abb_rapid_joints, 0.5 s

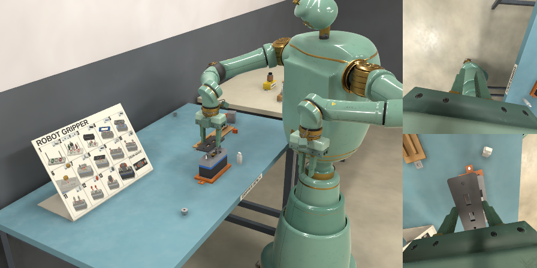R joints 78 25 -79 92 113 -115 69, 482 -101 130, 0 -1 -100, -56 83 -1, 56. L joints 99 77 -98 126 121 -104 -74, 364 340 187, 1 0 -100, 41 -91 0, 23. Torso joints 381. Base. Camera 1147 1260 845, -38 -83 -41, -91 42 -2
T_ROB_R: MoveAbsJ [77.8,24.9,-79.4,91.7,112.7,-115.3,69.1], vmax, fine, tool0;
T_ROB_R: g_MoveTo 55.6;
T_ROB_L: MoveAbsJ [99.5,76.5,-98.2,125.7,120.9,-103.9,-74.2], vmax, fine, tool0;
T_ROB_L: g_MoveTo 22.8;
Set_torso [381.0];
Set_base [0.0,0.0,0.0];

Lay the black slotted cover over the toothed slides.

T_ROB_R: MoveAbsJ [76.5,21.8,-79.9,89.4,110.3,-113.6,69.0], vmax, fine, tool0;
T_ROB_R: g_MoveTo 44.4;
T_ROB_L: MoveAbsJ [99.5,76.6,-98.2,125.7,120.9,-103.8,-74.3], vmax, fine, tool0;
Set_base [-0.1,-0.2,0.0];
